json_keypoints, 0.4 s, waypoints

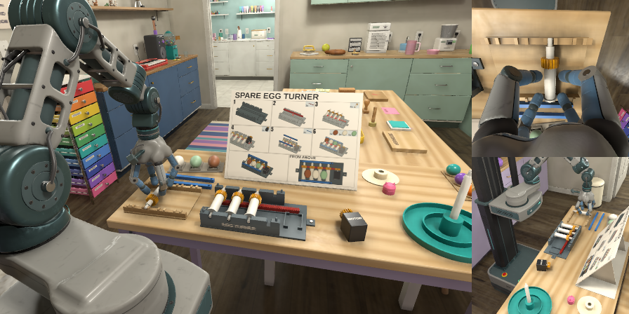R 479 199 45, -1 0 -100, 66 75 -1, 48, tips 0 -34 157, 34 0 158, 0 34 158, -34 0 157. Base. Camera -148 -249 493, 85 27 -44, 28 -96 -4
{"arm": {"points": [479.8, 199.3, 165.2, 456.3, 173.6, 45.4, 501.4, 224.9, 45.0], "thumb": [0.0, -33.6, 157.4], "index": [34.0, 0.0, 157.8], "middle": [0.0, 33.7, 157.8], "ring": [-33.7, 0.0, 157.2]}, "base": [0.0, 0.0, 0.000]}

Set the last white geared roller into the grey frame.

{"arm": {"points": [479.2, 199.1, 155.2, 456.3, 173.7, 35.2, 501.3, 224.9, 35.1], "middle": [0.0, 33.6, 157.9], "ring": [-34.0, 0.0, 157.2]}}
